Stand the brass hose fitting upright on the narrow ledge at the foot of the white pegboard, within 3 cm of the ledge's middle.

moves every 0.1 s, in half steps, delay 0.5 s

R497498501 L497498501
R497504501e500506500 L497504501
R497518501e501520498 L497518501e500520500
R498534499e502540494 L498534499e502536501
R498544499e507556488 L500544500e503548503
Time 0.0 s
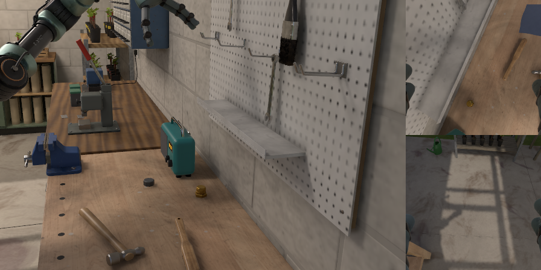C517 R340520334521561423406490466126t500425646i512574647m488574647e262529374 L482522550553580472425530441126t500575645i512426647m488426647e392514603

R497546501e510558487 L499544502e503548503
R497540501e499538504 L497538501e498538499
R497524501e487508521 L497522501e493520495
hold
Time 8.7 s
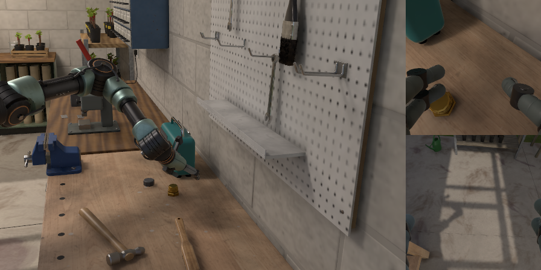C517 R341538334521561423406490466126t500425646i512574647m488574647e262546374 L486642584536566566587502450062t500540646i512461647m488461647e423559596

L496500500500498500500
hold
hold
L503514520
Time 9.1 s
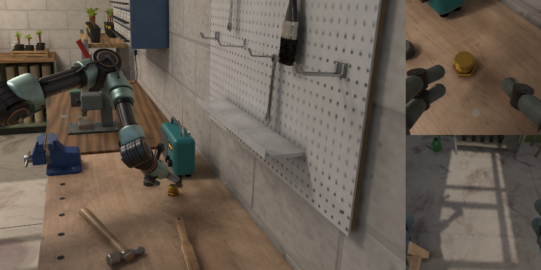C517 R340538334521561423406490466126t500425646i512574647m488574647e262547374 L475645578533567567589501455062t500540646i512461647m488461647e427553590

L506530543t500496500i500504500m500504500
L510542556t500496499i500503499m500503499
L513542555t500486497i500511498m500511498
L513534542t500496500i500503500m500503500
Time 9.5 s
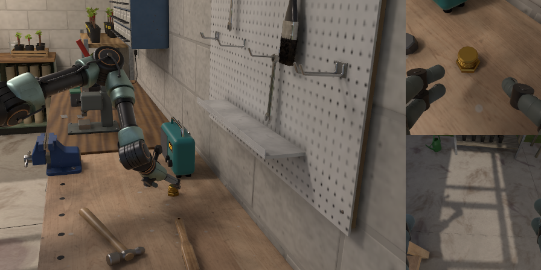C517 R340538334521561423406490466126t500425646i512574647m488574647e262547374 L475646578532567567590500457062t500540646i512461647m488461647e428552589

L509522525t500487498i500510499m500510499
L504510510t500505501i500497501m500497501
hold
Lm500494501
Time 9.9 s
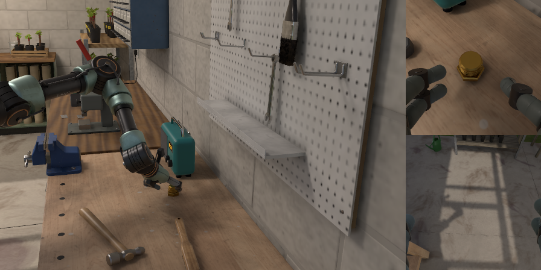C517 R340538334521561423406490466126t500425646i512574647m488574647e262547374 L477653586532567567590500457056t500537646i512464646m488464646e422564597

hold
Lt500495500i500505500m500503500
Lt500488500i500512500m500511500
L499500502t500488500i500512500m500512500
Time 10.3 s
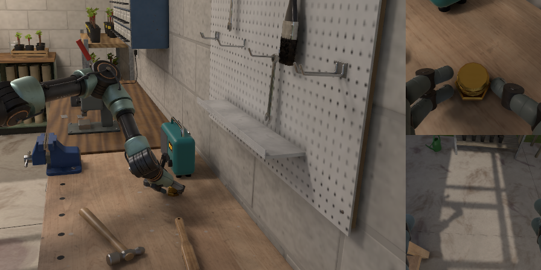C517 R341538334521561423406490466126t500425646i512574647m488574647e262546374 L479657591532567567590501456044t500530645i512469646m488470646e423564596

Lt500488500i500512500m500512500
Lt500495500i500504500m500508500
Lt500497499i500502499m500503499
Lt500490496i500506497m500508497
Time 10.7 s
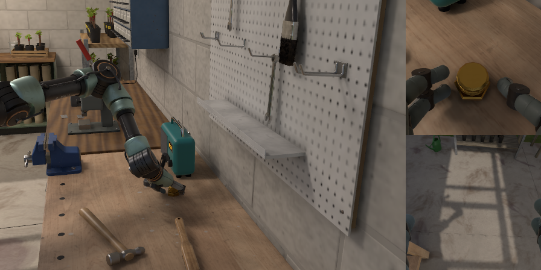C517 R340538334521561423406490466126t500425646i512574647m488574647e262546374 L479657591532567567590501457048t500533646i512468647m488468646e423564597

Lt500484493i500511495m500512495
L500498500i500511496
L501482492502502501500t500484494i500513496m500515496
L503464482506504502500t500487495i500510497m500512497
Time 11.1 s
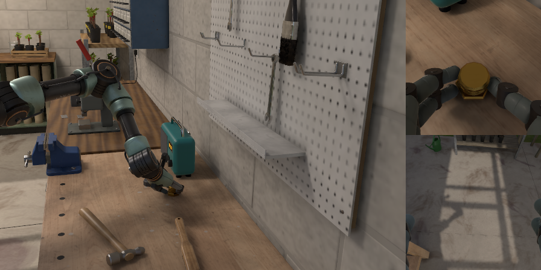C517 R340538334521561423406490466126t500425646i512574647m488574647e262546374 L479657591532567567590501457029t500523646i512478647m488476647e423564596

L504446469505508504500t500489497i500508498m500510498
L507430460507510505500t500488496i500509498m500511497
L510422452505514504500t500486495i500510497m500512496
L515416446503516503500t500484494i500512497m500514496
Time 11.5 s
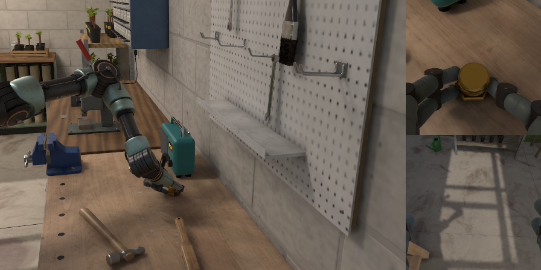C517 R341538334521561423406490466126t500425646i512574647m488574647e262547374 L479656590532567567590501456027t500521645i512479646m488476646e423564597

L516416444500518504500
L518416445500522504500
L516418444499524502500
L515418446497524501500
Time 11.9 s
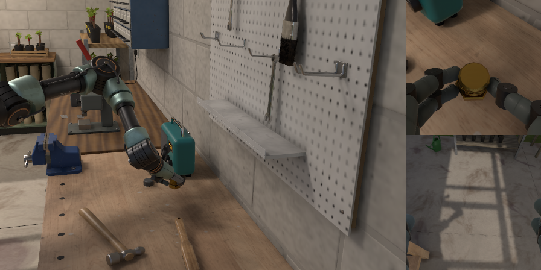C517 R340538334521561423406490466126t500425646i512574647m488574647e262546374 L481643582535565567586506450027t500522645i512479646m488477646e423558595

L517416446496524500500
L517416446496526500500
L517414446496530500500
L516418448496530500500
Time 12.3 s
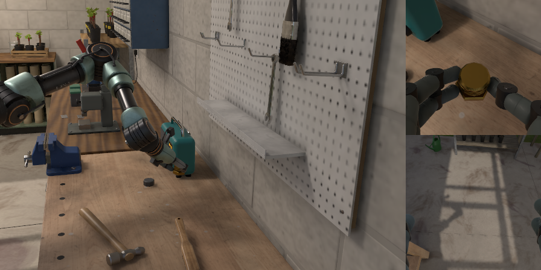C517 R341538334521561423406490466126t500425646i512574647m488574647e262546374 L485625569543566561577508437026t500522645i512480646m488477646e423546592

L518416449496530500500
L520414450496532499500
L520414450494534498500
L524416451494534498500
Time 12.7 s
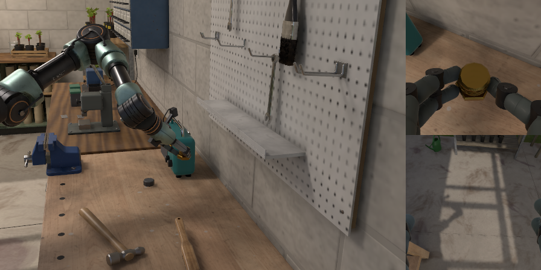C517 R340538334521561423406490466126t500425646i512574647m488574647e262547374 L489607557554568550563507423026t500522645i512480646m488477646e419533588

L527418455496534499500
L532422459497536497500
L537428465497534497500
L543438474497532497500
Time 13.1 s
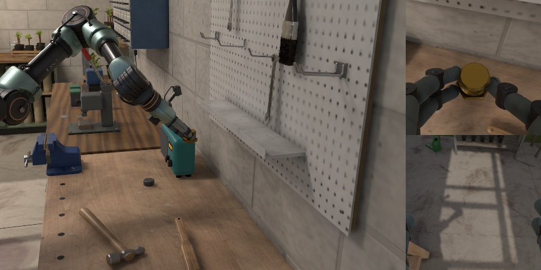C517 R340538334521561423406490466126t500425646i512574647m488574647e262547374 L494589546564569534543504410026t500522645i512480646m488477646e411520584

L543452485498528495500
L539466494498524495500
L530478499499518497500
L521486502501510498500
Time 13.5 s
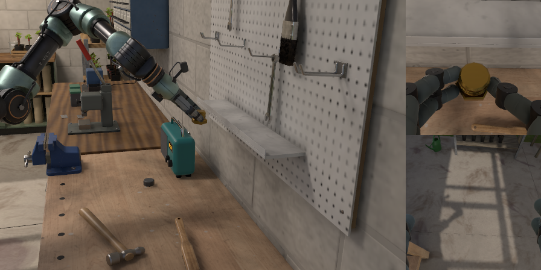C517 R340538334521561423406490466126t500425646i512574647m488574647e262546374 L501573536571569515519501402026t500522645i512480646m488477646e404512580

L508492501501504498500
hold
hold
hold
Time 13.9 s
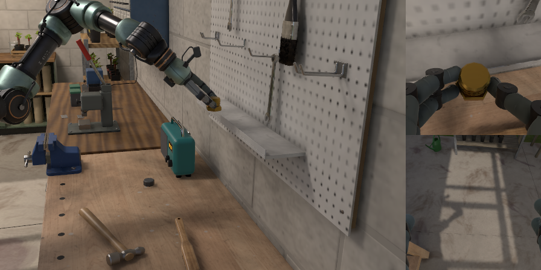C517 R341538334521561423406490466126t500425646i512574647m488574647e262547374 L510565533574567501501500400026t500522645i512480646m488477646e405513580

hold
hold
L515502506
L534504511
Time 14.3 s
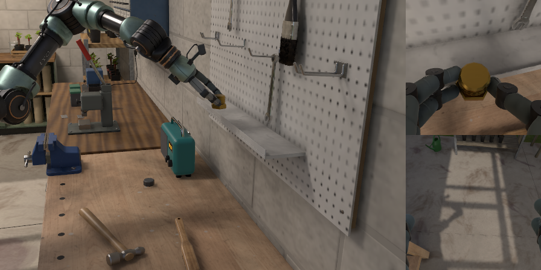C517 R340538334521561423406490466126t500425646i512574647m488574647e262547374 L512564533574567500499500400026t500522645i512480646m488477646e405513580

L545510516
L549516517
L542526514
L532530513
L520530508
